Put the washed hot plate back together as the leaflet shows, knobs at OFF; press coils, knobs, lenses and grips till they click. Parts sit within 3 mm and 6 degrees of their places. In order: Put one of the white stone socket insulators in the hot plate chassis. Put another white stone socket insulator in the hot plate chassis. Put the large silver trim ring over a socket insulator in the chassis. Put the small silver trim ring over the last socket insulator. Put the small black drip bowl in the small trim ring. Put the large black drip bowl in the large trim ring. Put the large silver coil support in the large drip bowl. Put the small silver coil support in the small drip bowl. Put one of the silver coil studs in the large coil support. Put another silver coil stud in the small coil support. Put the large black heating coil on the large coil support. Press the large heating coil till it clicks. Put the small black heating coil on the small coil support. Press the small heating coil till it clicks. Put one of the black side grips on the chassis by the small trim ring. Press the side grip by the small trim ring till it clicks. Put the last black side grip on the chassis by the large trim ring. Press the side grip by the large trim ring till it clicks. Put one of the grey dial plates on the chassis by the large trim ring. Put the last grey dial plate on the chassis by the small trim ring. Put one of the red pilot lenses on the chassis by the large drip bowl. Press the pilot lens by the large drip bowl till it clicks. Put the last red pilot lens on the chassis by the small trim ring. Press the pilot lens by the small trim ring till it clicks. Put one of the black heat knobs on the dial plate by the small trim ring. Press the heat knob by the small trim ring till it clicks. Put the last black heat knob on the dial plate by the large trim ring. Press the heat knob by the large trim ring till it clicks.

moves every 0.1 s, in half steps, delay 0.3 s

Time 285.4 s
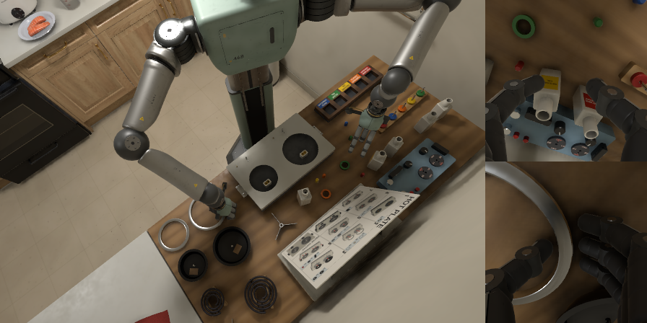C565 R437796318498600500599502487024t500478645i523520646m500520646r477520646e389673344 L581754384499600500544500590038t500528645i523396628m500472647r477396628e620657440

Rt500502500i500500501m500500501r500500501
Rt500505500i500496501m500496501r500496501
Rt500505500
Rt500505500i500495500m500495500r500495500
Rt500505500i500495500m500494500r500494500
Rt500505500i500495500m500494500r500494500
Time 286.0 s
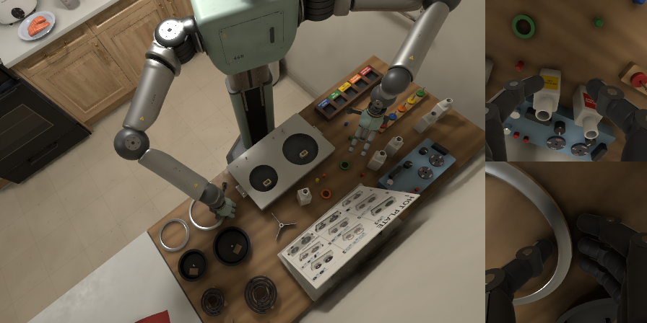C565 R437796318498600500599502487020t500481645i523518647m500518647r477518647e389673344 L581754384499600500544500590038t500528645i523396628m500472647r477396628e620657440

Rt500505500i500495500m500495500r500495500
Rt500501500i500495500m500499500r500494500
Ri500495500r500494500
Rt500502499i500499499m500498499r500499499
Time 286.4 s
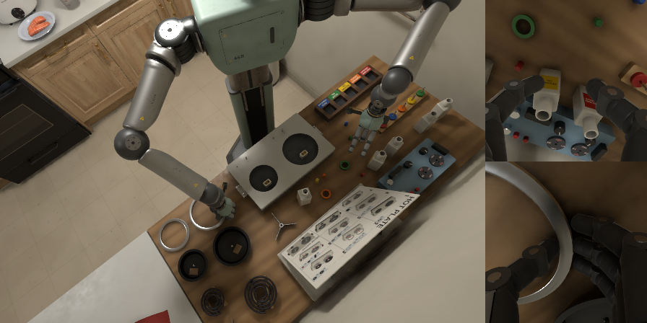C565 R438796318498600500599502487010t500485645i523512647m500513647r477512647e389673344 L581755384499600500544500590038t500528645i523396628m500472647r477396628e620657440

Rt500514494i500495497m500493497r500494497
Rt500525487i500490495m500487495r500489495
Rt500532481i500485493m500483493r500484492
Rt500530482i500485493
